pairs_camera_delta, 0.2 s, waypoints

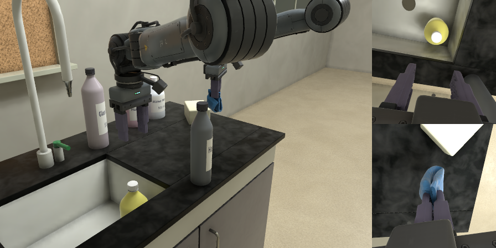R 113 -115 1179, 2 87 50, 44 -45 77, 7. L -135 19 794, 0 92 39, 64 -30 71, 55. Base. Camera 503, 0 -92 -39

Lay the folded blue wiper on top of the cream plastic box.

R: position x=-22 y=-20 z=+44 rotation rx=+5.0 ry=-10.0 rz=-5.9 grip=-7 | L: position x=+0 y=+0 z=+0 rotation rx=+0.0 ry=-0.1 rz=+0.1 | base forward=+0 left=+0 turn_left=+0.0
